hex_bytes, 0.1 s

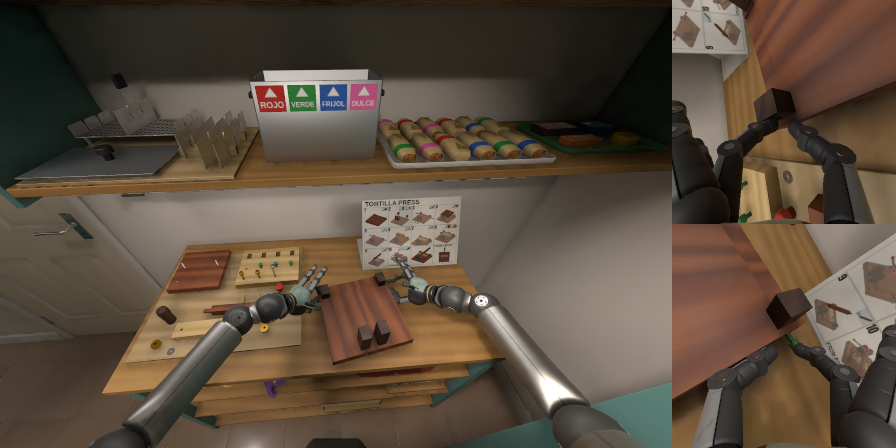R 222 748 490, -57 58 58, 28 -52 80, 17, tips 0 -16 144, 23 103 129, 0 19 146, -23 102 130. L -72 731 439, 48 67 57, -17 71 -68, 10, tips 0 14 145, 23 -102 129, 0 -14 147, -23 -99 133. Base. Head 0 41. Camera 797, 0 66 75, 100 0 0

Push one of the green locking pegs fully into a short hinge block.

7FE7E97F07F27F6808B548007EF8018008008008008008008008008007FE80B7FB7FD814802DDA8008008008008008008008107FC800800800800800800800800
